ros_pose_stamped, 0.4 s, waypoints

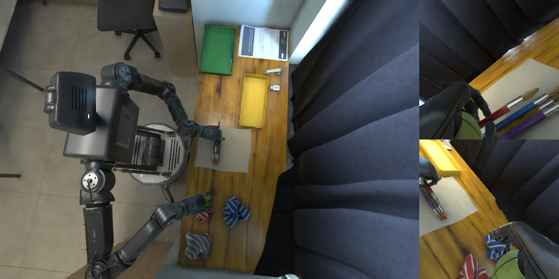R 410 -270 951, -1 0 -100, 94 34 -1, 96, tips 15 -12 123, 21 106 124, 4 106 125, -13 107 122, -28 104 102. L 492 38 797, 34 1 -94, -94 1 -34, 1, tips 18 -34 106, 19 -57 107, 6 -45 64, -10 -42 58, -22 -41 52. Base. Camera 467 -190 1922, -2 20 -98, 100 8 0
right_pose: {position: {x: 0.4100, y: -0.2701, z: 0.9507}, orientation: {x: -0.573, y: -0.819, z: 0.002, w: 0.003}}
right_gripper: {position: 0.0960}
right_thumb: {thumb_x: 0.0149, thumb_y: -0.0120, thumb_z: 0.1231}
right_index: {index_x: 0.0211, index_y: 0.1057, index_z: 0.1242}
right_middle: {middle_x: 0.0039, middle_y: 0.1063, middle_z: 0.1253}
right_ring: {ring_x: -0.0125, ring_y: 0.1067, ring_z: 0.1216}
right_little: {little_x: -0.0282, little_y: 0.1044, little_z: 0.1022}
left_pose: {position: {x: 0.4918, y: 0.0382, z: 0.7967}, orientation: {x: -0.692, y: 0.701, z: -0.118, w: 0.124}}
left_gripper: {position: 0.0013}
left_thumb: {thumb_x: 0.0176, thumb_y: -0.0343, thumb_z: 0.1060}
left_index: {index_x: 0.0189, index_y: -0.0565, index_z: 0.1073}
left_middle: {middle_x: 0.0064, middle_y: -0.0448, middle_z: 0.0640}
left_ring: {ring_x: -0.0102, ring_y: -0.0423, ring_z: 0.0575}
left_little: {little_x: -0.0216, little_y: -0.0411, little_z: 0.0523}
base: {forward: 0.0000, left: 0.0000, turn_left: 0.000}

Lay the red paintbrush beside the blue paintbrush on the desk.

right_pose: {position: {x: 0.4099, y: -0.2696, z: 0.9511}, orientation: {x: -0.573, y: -0.820, z: 0.003, w: 0.003}}
left_pose: {position: {x: 0.4928, y: 0.0014, z: 0.7762}, orientation: {x: -0.691, y: 0.702, z: -0.121, w: 0.125}}
left_gripper: {position: 0.0000}
left_thumb: {thumb_x: 0.0177, thumb_y: -0.0373, thumb_z: 0.1046}
left_index: {index_x: 0.0195, index_y: -0.0530, index_z: 0.1054}
left_middle: {middle_x: 0.0064, middle_y: -0.0444, middle_z: 0.0642}
left_ring: {ring_x: -0.0103, ring_y: -0.0425, ring_z: 0.0575}
left_little: {little_x: -0.0211, little_y: -0.0411, little_z: 0.0523}
base: {forward: 0.0002, left: 0.0000, turn_left: 0.000}
